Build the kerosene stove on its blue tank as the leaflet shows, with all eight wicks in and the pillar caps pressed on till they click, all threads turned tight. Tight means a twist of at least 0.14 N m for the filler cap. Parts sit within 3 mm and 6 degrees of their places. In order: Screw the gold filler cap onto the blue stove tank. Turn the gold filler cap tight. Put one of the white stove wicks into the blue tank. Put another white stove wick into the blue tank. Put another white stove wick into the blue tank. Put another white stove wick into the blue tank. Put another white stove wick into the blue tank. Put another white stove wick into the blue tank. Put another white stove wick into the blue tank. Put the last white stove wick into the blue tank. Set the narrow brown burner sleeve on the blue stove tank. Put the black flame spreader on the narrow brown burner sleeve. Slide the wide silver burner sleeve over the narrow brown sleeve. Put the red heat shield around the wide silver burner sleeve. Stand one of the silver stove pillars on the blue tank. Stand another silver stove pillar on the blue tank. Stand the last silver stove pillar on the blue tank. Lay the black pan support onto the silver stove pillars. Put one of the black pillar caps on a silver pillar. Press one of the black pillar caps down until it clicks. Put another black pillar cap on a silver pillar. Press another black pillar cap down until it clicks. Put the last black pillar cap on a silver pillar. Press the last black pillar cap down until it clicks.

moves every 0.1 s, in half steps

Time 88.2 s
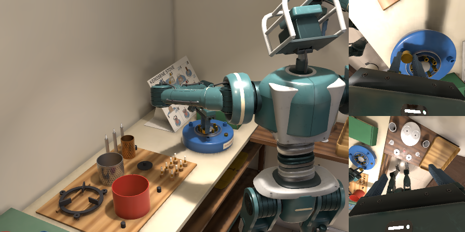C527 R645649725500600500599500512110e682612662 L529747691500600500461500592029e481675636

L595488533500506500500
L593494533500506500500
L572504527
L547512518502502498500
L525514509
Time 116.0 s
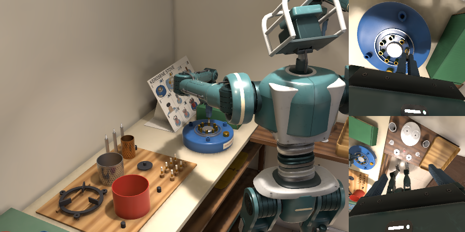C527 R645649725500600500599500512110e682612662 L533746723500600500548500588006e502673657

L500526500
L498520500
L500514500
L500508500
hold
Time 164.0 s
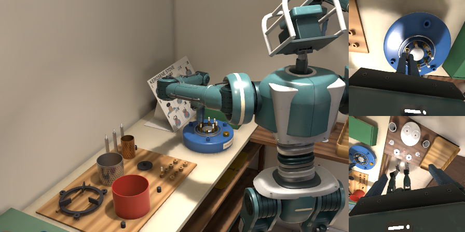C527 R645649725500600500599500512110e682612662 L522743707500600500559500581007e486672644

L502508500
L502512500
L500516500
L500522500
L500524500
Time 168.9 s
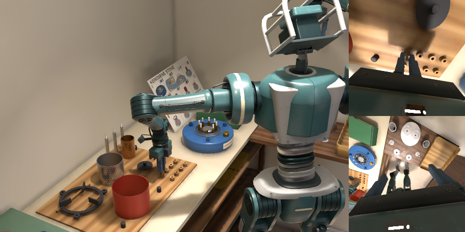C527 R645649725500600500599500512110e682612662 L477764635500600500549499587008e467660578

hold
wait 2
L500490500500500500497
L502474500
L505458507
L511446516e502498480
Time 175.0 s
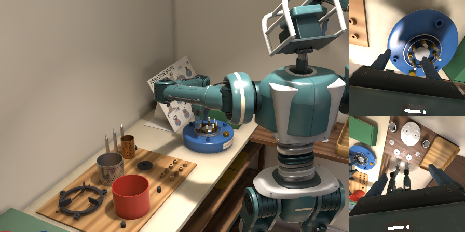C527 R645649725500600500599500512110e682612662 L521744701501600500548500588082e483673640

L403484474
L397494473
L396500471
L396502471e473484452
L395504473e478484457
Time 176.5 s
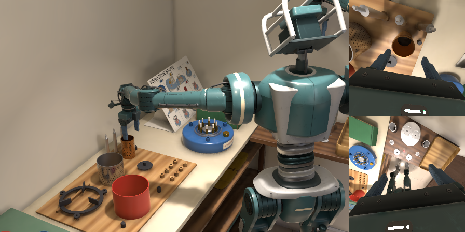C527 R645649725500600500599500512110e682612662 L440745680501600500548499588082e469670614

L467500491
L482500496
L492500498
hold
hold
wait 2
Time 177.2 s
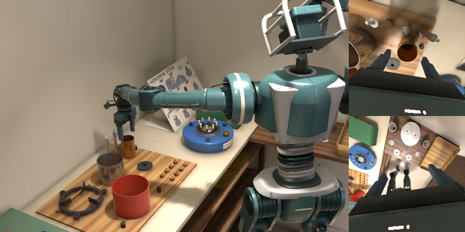C527 R645649725500600500599500512110e682612662 L436745679500600500548500588082e470670615

hold
L500522502
L499544504
L500548502
L500536500
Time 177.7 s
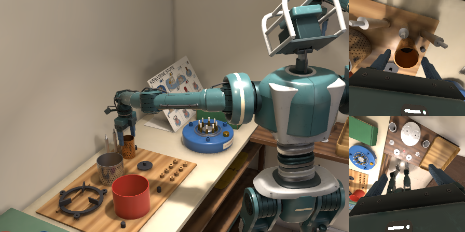C527 R645649725500600500599500512110e682612662 L436751680500600500548500588082e471673618

L500522500
L500512500
hold
hold
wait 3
L500500500500502500472
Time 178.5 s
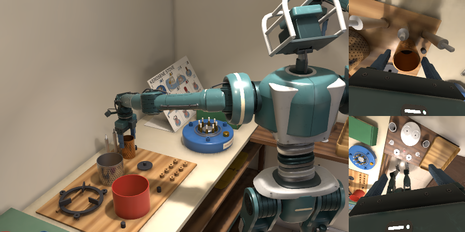C527 R645649725500600500599500512110e682612662 L436755680500600500548500588082e472675618

hold
hold
hold
hold
hold
L502490500
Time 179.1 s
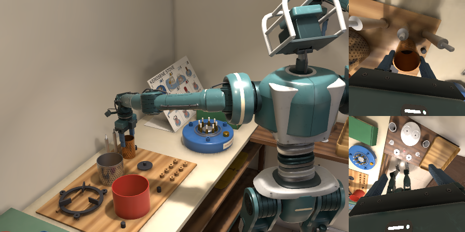C527 R645649725500600500599500512110e682612662 L436755680500600500549500587062e472675618

L506472501e493478495
L521454508e490470488
L547444518
L572444527
L586450531
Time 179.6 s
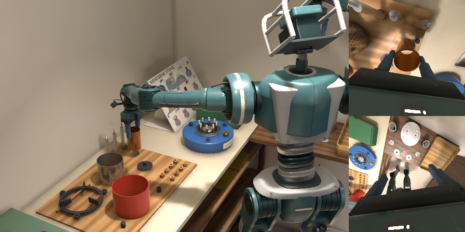C527 R645649725500600500599500512110e682612662 L446743683500600500549500587062e470669615

L591458533
L593466533
L595470535
L595472535
L599474536500500500500
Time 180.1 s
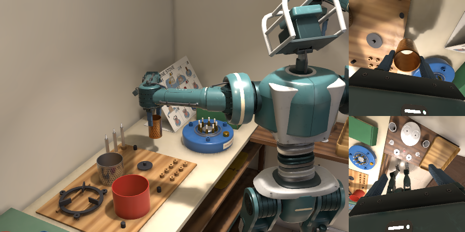C527 R645649725500600500599500512110e682612662 L468735691500600500549500587062e470667618

L597474536e514490542
L597476536
L599478536
L599480536
L597478536500500500500
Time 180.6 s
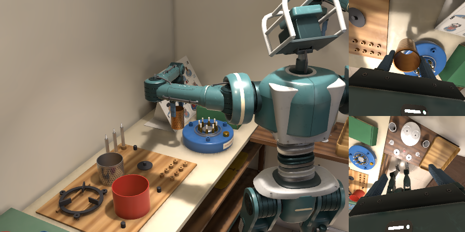C527 R645649725500600500599500512110e682612662 L497728701500600500548500587062e476666630

L599480536
L599484536e539492559
L595488535
L593494533
L578502528
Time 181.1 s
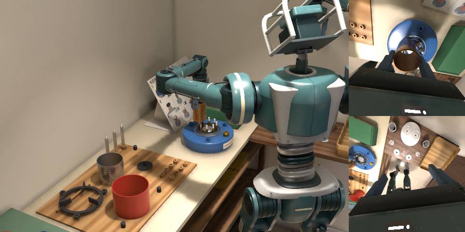C527 R645649725500600500599500512110e682612662 L523724710500600500548500587062e487665645

L551512518
L525514509
L511510504
hold
hold
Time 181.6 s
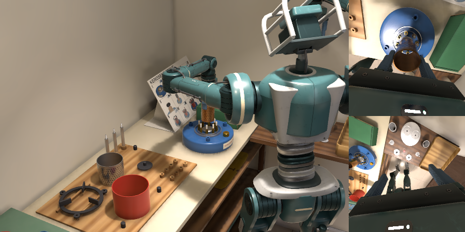C527 R645649725500600500599500512110e682612662 L531727713500600500548500587062e491666650

L500500500
hold
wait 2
L500522500
L500544500
L500560500
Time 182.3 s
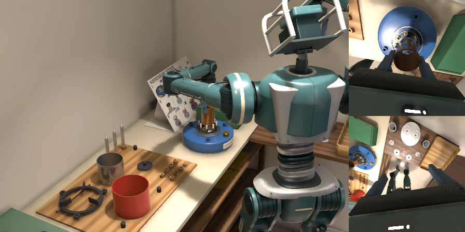C527 R645649725500600500599500512110e682612662 L531733713500600500548500587062e492669650

L500558500502500498500e504522501
L500548500e502512500
L500532500e502508500
L500518500e504508503
hold
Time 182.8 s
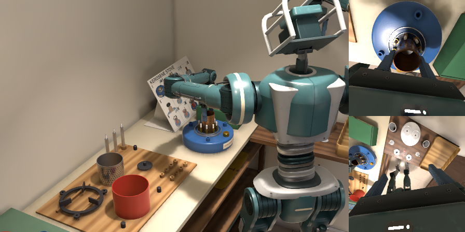C527 R645649725500600500599500512110e682612662 L531742713501600500548499587062e493672650

hold
hold
L500502500500500500516
hold
hold
hold
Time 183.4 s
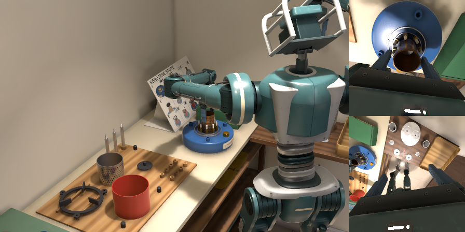C527 R645649725500600500599500512110e682612662 L531743713501600500548499587078e493673650

L500488500
L500468500
L493452495
L483444484
L462456468
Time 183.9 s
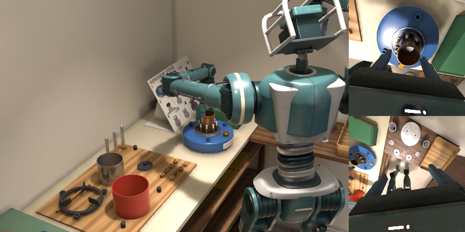C527 R645649725500600500599500512110e682612662 L529734711501600501549499587078e490669648

L438480451
L421502437
L417518434
L417526434e454494425
L419530435498500502500e460494425
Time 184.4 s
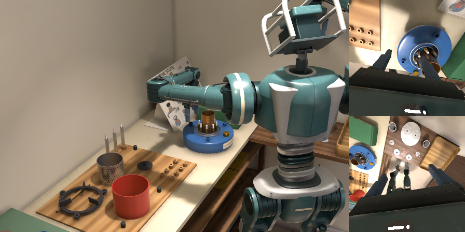C527 R645649725500600500599500512110e682612662 L510734696501600501549499587078e476668630

L420532433
L419532435
L417532434
L419532435
L419532435
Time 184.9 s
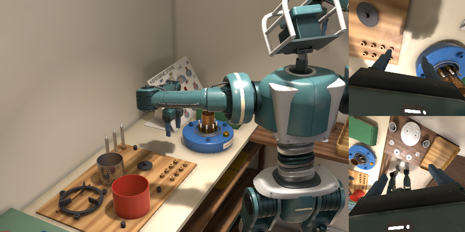C527 R645649725500600500599500512110e682612662 L488743679500600500549500587078e468667609

L419532435
L419534435
L419536435
L423540438
L428546443
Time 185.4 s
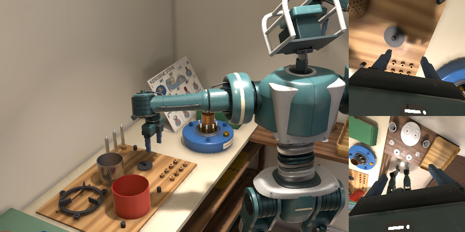C527 R645649725500600500599500512110e682612662 L468751663500600500548500587078e466665594

L444546454
L467538473
L486526489
L495516497
L496508497
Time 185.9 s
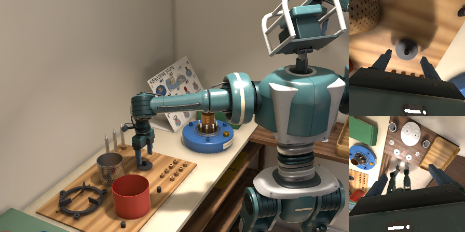C527 R645649725500600500599500512110e682612662 L457761655500600500548500587078e466666592

hold
hold
L500500500
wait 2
L500516500500498500460
L500530502500498500460
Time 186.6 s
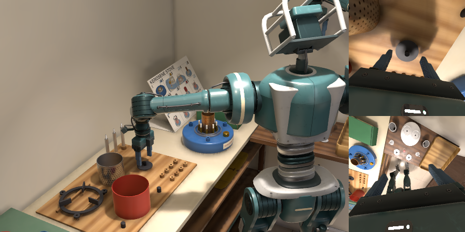C527 R645649725500600500599500512110e682612662 L457764655500600500548500588070e466666593

L500532502500500500460
L500526500
L500516500
L500510500
hold
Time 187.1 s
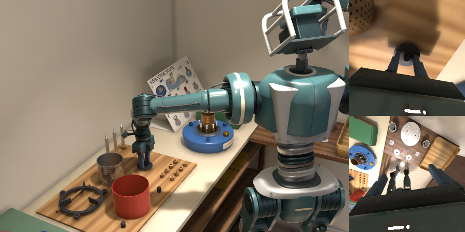C527 R645649725500600500599500512110e682612662 L457769655500600500548500588035e466669596

hold
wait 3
L500500500500500500465
hold
hold
hold
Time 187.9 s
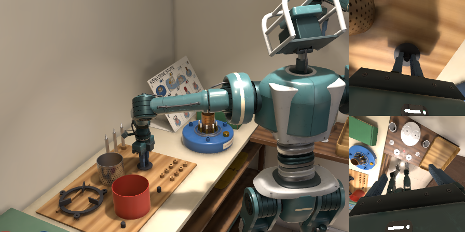C527 R645649725500600500599500512110e682612662 L457769655500600500548500588015e466669596

hold
hold
L502488502
L505468505
L521448516
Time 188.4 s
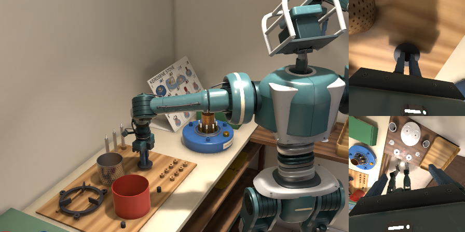C527 R645649725500600500599500512110e682612662 L457766655500600500548500588013e466668594

L544434535
L563432551
L574438560
L577446562e501500545
L579452565
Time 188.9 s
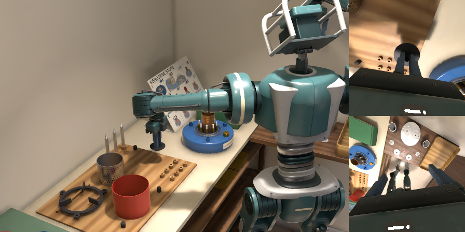C527 R645649725500600500599500512110e682612662 L474749668500600500548500588013e466666599

L582454567
L583458566
L584460568
L584462568
L584462568e527494581
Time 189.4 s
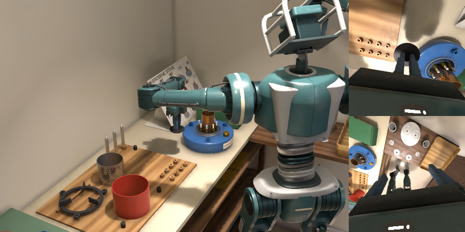C527 R645649725500600500599500512110e682612662 L496738686500600500548500588013e470668617

L586462568
L586464568
L584468568
L584472568
L584478568
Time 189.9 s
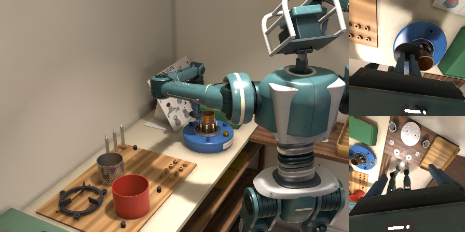C527 R645649725500600500599500512110e682612662 L519729704500600499548500588013e482667639

L570488557
L547502538e538494542
L525510519e520498520
L513506509
L505502505
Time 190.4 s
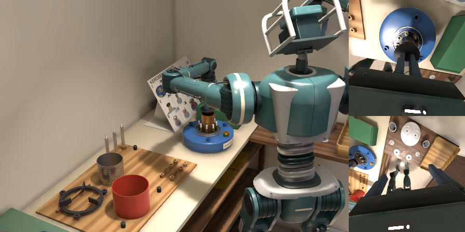C527 R645649725500600500599500512110e682612662 L531729713500600500548500588013e491667650

L502502502
hold
hold
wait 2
L500512498
L500524498
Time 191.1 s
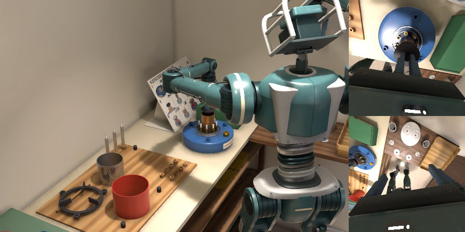C527 R645649725500600500599500512110e682612662 L531730713500600500548500588013e491667650

L500528500
L500524500
L500514500
L500506500
L500502500
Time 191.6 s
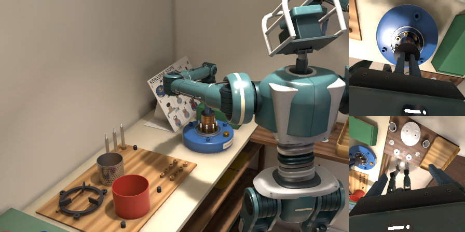C527 R645649725500600500599500512110e682612662 L531735713500600500548500588013e492670650

hold
L500502500500500500517
hold
hold
hold
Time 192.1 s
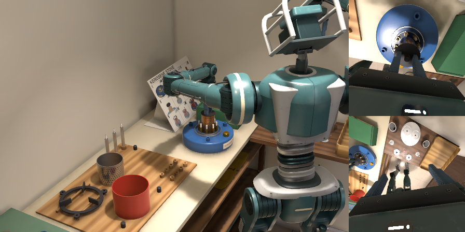C527 R645649725500600500599500512110e682612662 L531735713500600500548500588030e492670650

L500496500
L500482500
L498466500
L484464489
L466472477
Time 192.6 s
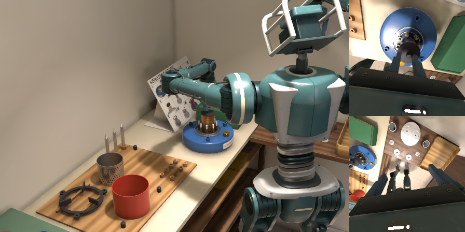C527 R645649725500600500599500512110e682612662 L529729711500600500548500588030e490667649

L442486462
L424498450
L416508442e447494430
L412510442e450492425
L412512442e456496424
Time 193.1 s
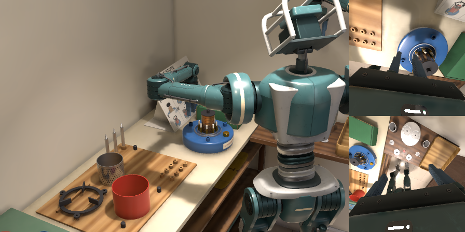C527 R645649725500600500599500512110e682612662 L508729698500600500548500588030e477666632

L412514440e461498421
L412516440
L412516442
L410516439
L412516442
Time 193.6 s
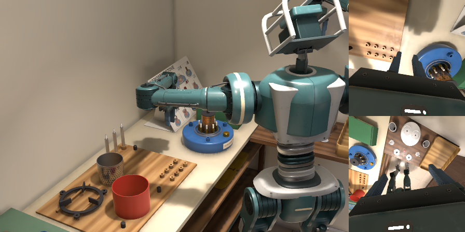C527 R645649725500600500599500512110e682612662 L484733682500600500548500588030e468665611

L414516442
L412516442
L412516440
L412516442
L414518442
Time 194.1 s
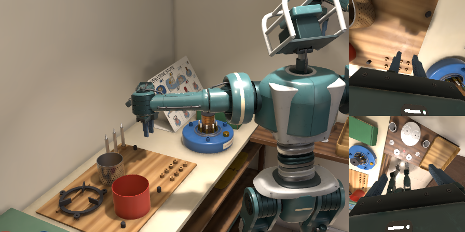C527 R645649725500600500599500512110e682612662 L460738666500600500548500588030e466664595

L414518442
L412516440
L414516442
L418516443
L421514447
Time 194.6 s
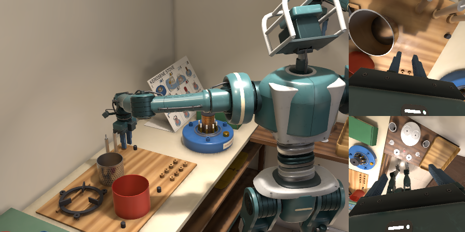C527 R645649725500600500599500512110e682612662 L437742651500600500548500588030e466662587

L440510462
L460508474
L480504486498500500500
L489502492
hold
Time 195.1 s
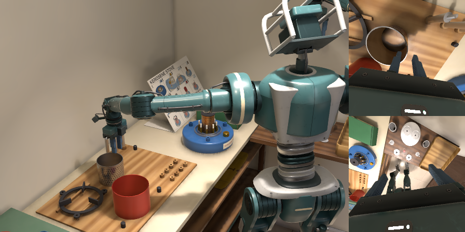C527 R645649725500600500599500512110e682612662 L429743646500600500548500588030e466662586

hold
hold
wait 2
L500518502502500500492
L498536502
L498538502
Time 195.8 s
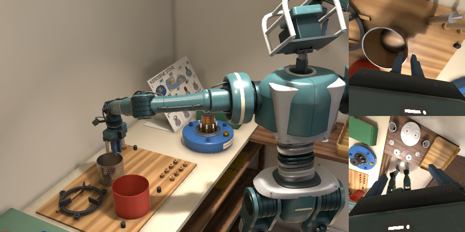C527 R645649725500600500599500512110e682612662 L429748646500600500548500588022e466663588

L500530502
L500518500
L500510500
L500504500
hold
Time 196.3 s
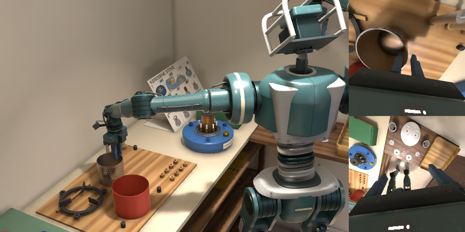C527 R645649725500600500599500512110e682612662 L429752646500600500548500588022e466664590

hold
hold
hold
L500500500500500500478
hold
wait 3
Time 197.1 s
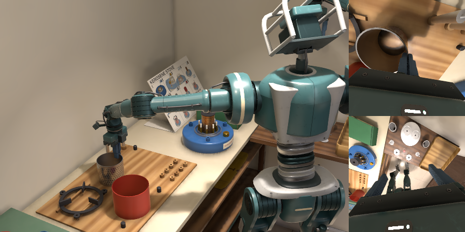C527 R645649725500600500599500512110e682612662 L429752646500600500548500588003e466664590

hold
L502490502
L507472505
L521456516
L544446533
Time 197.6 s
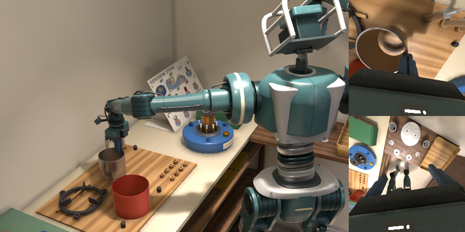C527 R645649725500600500599500512110e682612662 L432745649500600501548500588002e466663588

L564446547
L575452556
L580460559
L582464559
L582466559
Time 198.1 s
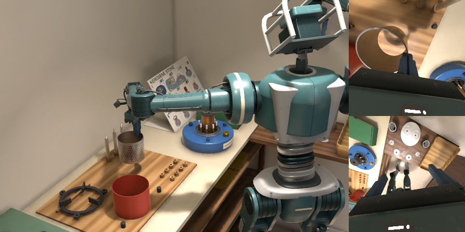C527 R645649725500600500599500512110e682612662 L453734663500600500548500588002e466663590

L582466561
Re500502500 L582468561e500498549
L582468561
L581466563
L584470562
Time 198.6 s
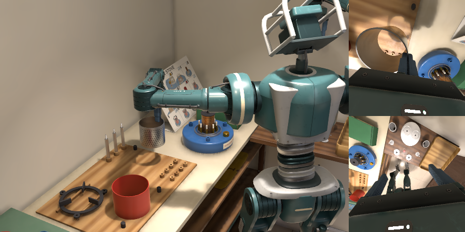C527 R645649725500600500599500512110e682612662 L473726678500600500548500588002e467663604

L582468561
L582468559
L584468562
L582470561
L584468562e531486578
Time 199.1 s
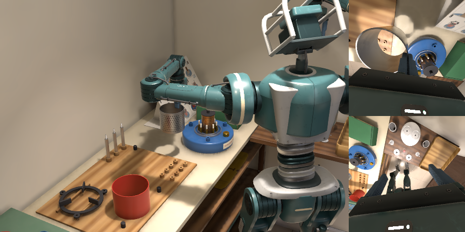C527 R645649725500600500599500512110e682612662 L495718694500600500548500588002e472663623

L584468562
L582468561
L584470562
L584470562
L586472562
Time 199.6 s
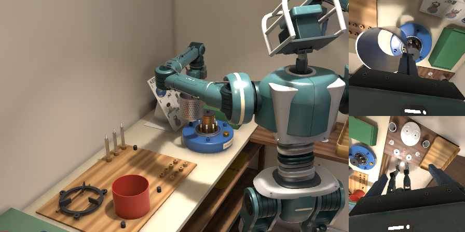C527 R645649725500600500599500512110e682612662 L520709712501600500548500588002e485660643

L584478562
L580486559e571484561
L567496550
L542506533
L521512516
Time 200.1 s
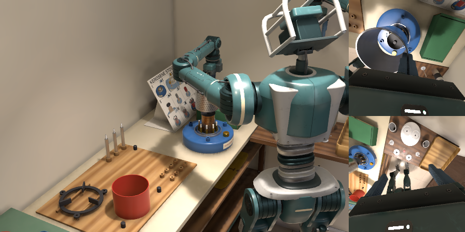C527 R645649725500600500599500512110e682612662 L537707724501600500548500588002e502658658

L509510506
L504506503
hold
L500500500
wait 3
L500518500
